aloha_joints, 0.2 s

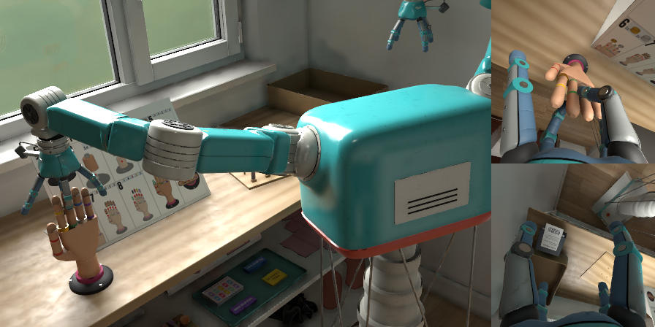R joints 130 78 -93 92 -57 105 131, 437 -324 328, 0 0 -100, 0 100 0, 126, tips 0 -73 123, 72 0 123, 0 72 123, -72 0 123. L joints 82 141 -83 84 -68 95 -32, 141 731 219, 2 1 -100, 99 10 3, 20, tips 0 17 123, 85 0 118, 0 -16 122, -75 0 122. Torso joints 299. Base. Camera -936 692 797, 84 -28 -46, -35 -93 -7
[1.435, 2.464, -1.454, 1.471, -1.195, 1.662, -0.555, 0.16, 0.000, 0.017, 0.123, 0.085, 0.000, 0.118, 0.000, -0.016, 0.122, -0.075, 0.000, 0.122, 2.261, 1.363, -1.628, 1.603, -0.999, 1.830, 2.293, 1.00, 0.000, -0.073, 0.123, 0.072, 0.000, 0.123, 0.000, 0.072, 0.123, -0.072, 0.000, 0.123, 0.299, 0.000, 0.000, 0.000]

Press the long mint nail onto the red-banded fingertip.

[1.435, 2.463, -1.454, 1.471, -1.195, 1.663, -0.555, 0.18, 0.000, 0.019, 0.123, 0.091, 0.000, 0.114, 0.000, -0.018, 0.122, -0.087, 0.000, 0.116, 2.261, 1.362, -1.628, 1.602, -0.999, 1.830, 2.293, 1.00, 0.000, -0.073, 0.123, 0.072, 0.000, 0.123, 0.000, 0.072, 0.123, -0.072, 0.000, 0.123, 0.299, 0.000, 0.000, 0.000]
